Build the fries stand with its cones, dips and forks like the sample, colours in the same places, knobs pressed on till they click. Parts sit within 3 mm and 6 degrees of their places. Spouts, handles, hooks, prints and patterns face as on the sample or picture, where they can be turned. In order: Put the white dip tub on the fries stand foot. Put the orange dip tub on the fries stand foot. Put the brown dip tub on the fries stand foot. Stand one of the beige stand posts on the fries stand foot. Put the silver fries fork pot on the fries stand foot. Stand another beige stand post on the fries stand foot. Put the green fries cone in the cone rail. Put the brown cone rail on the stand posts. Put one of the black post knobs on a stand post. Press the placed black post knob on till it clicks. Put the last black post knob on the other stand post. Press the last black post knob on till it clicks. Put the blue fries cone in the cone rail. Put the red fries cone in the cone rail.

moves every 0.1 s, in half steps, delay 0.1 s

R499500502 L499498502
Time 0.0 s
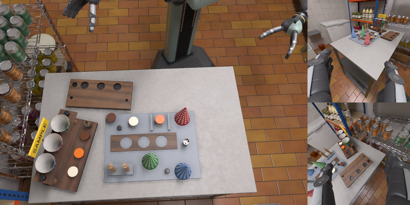C567 R428715434456562435427517566126t500425645i523574647m500574647r477574647e523647453 L647751431434534433432510572126t500576645i523426647m500426647r477426647e707766541

B501501495
B504502484
B508503468
B512504454
B514506443
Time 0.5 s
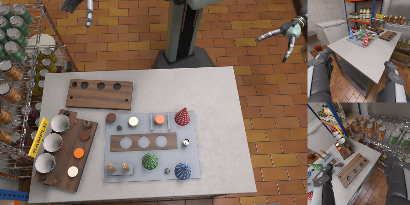C567 R422715444451562440433517572126t500425645i523574647m500574647r477574647e519648455 L641751423428534439438510578126t500576645i523426647m500426647r477426647e709766527

B516507435
B518507431
B518506432
B516506437
B513505445
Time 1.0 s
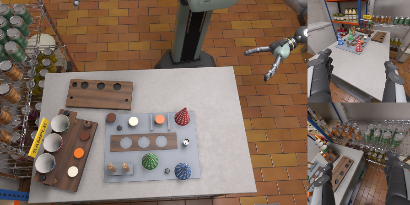C567 R411715477437563454453517587126t500425645i523574647m500574647r477574647e507647464 L617751401415534459460510591126t500576645i523426647m500426647r477426647e710766485

B510504457
R500498506 B507503470
B503502486
hold
hold
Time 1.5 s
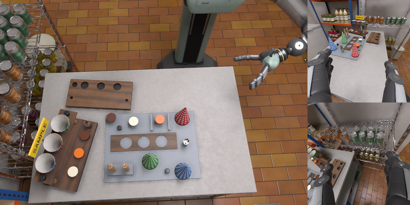C567 R409715490433563460462517591126t500425645i523574647m500574647r477574647e503647468 L607751395412534467469510594126t500576645i523426647m500426647r477426647e708766470

hold
hold
hold
Ri500504499r500504499
Ri500512494r500512494
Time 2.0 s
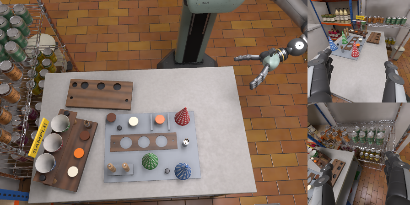C567 R409715490433563460462517591126t500425645i523575646m500574647r477575646e503647468 L607751395412534467469510594126t500576645i523426647m500426647r477426647e707766470

Ri500518490r500518490
Ri500518490r500518490
Ri500514491r500514491
Ri500512491r500512491
Ri500505496r500505496
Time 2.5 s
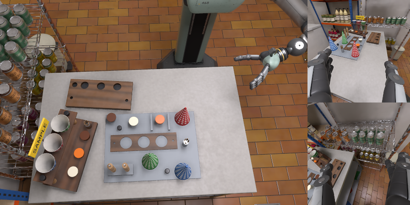C567 R409715490433563460462517591126t500424645i523596635m500574647r477596635e503647468 L607751396412534467469510594126t500576645i523426647m500426647r477426647e707766470

hold
Rt500501500i500504496m500499500r500504496
R505492493500498500500t500505500i500503497m500496500r500503497e518494503
R512482481500494500500t500508500m500492500e540488507
R525474458502490501500t500510500m500490500e553492495
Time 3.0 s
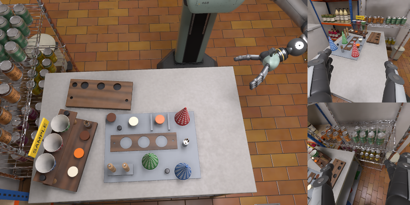C567 R410713488434563459460517590123t500429645i523599632m500569647r477599632e507646469 L607751396412534467469510594126t500576645i523426647m500426647r477426647e708766470

R538472435504486501500t500511500m500490500e561502476
R546476415504480501500t500509500m500490500e573500483
R550488406504476500500t500507499m500489499e573502490
R551498408504474501500t500506499m500489499
R551506408504472501500t500506500m500489500
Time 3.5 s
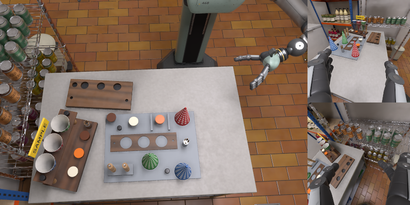C567 R422709465442564449444513582094t500441645i523599632m500553646r477599632e525647464 L607751395412534467469510594126t500576645i523426647m500426647r477426647e707766470

R546512409504470501500t500507500m500490500e538510485
R547516407504468501500t500508500m500494500e540502503
R548520409506466502500t500509500m500495500e530504499
R548524411506466502500t500509500m500495500e517510485
R547530407503464503500t500509500e512504496
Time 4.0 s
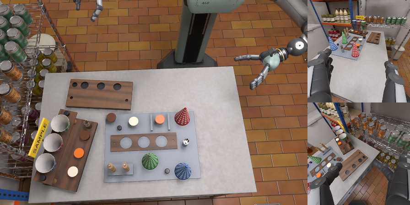C567 R436714439458566438422508562073t500451645i523599632m500542646r477599632e533649461 L607751396412534467469510594126t500576645i523426647m500426647r477426647e708766470

R546532410503464503500t500498500e506500500
R545534412505464504500t500506499i500501499m500485498r500501499e498506489
R544538414505462504500t500499499i500503497m500499500r500503497e490502492
R544542416502462505500t500503500e482502491
R541544417502462505500t500504500i500503498r500503498e478510479
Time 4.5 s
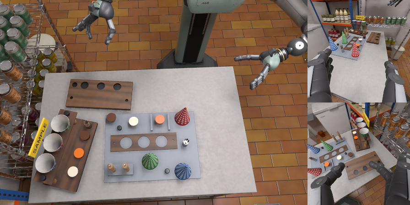C567 R449724413478567429405502531063t500455645i523599633m500536646r477599633e532650459 L607751395412534467469510594126t500576645i523426647m500426647r477426647e708766470

R540550419502464505500t500504500e471508482
R541554417502462505500i500504496r500504496e465508480
R540558419502462507500m500501500e464520465
R539562423502464507500i500502498r500502498e465532452
R538568425500464506500
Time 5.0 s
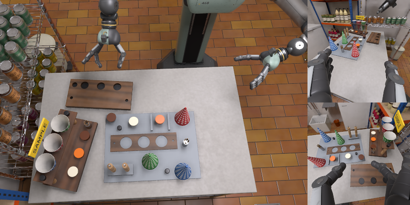C567 R460740390500569427400496496063t500459645i523602629m500539646r477602629e523655451 L607751396412534467468510594126t500576645i523426647m500426647r477426647e708766470

R537570428500466506500
R534576434500466506500
R533580438500468506500
R528584444500470504500e461558451
R527590448499472504500e459564452
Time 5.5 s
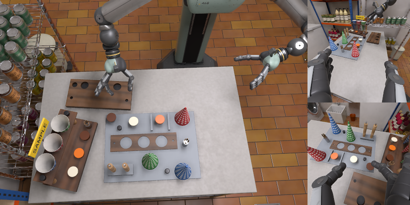C567 R470762371519570431407491465063t500459645i523603629m500539646r477603629e513669437 L607751395412534467468510594126t500576645i523426647m500426647r477426647e708766471

R521592457499474504500e462570453
R519598462498474506500e464578454
R515598472498478506500e464578460
R510596480499482504500
R506574490499486502500
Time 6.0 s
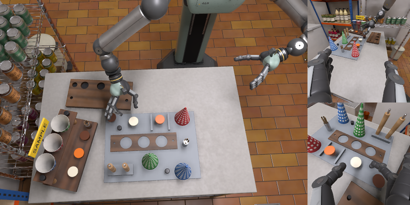C567 R475788361531570436417487446063t500459645i523603629m500539646r477603629e503688426 L607751395412534467468510594126t500576645i523426647m500426647r477426647e708766471

R504550495499492502500
R503522499
hold
R501498503
hold
